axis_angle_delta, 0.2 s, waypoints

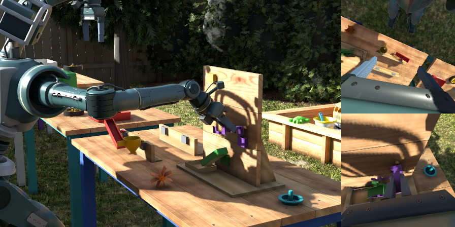R 528 -616 211, 71 -21 -67, -16 -98 13, 13. L 353 -6 498, 0 0 -100, 0 100 0, 110. Base. Camera -640 -1830 594, 59 78 -19, 80 -60 -1

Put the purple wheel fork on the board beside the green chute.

right position: 0.4 0.0 -0.6; gripper: 0.0
left position: 0.0 0.0 0.0
base: 0.0 0.0 0.0
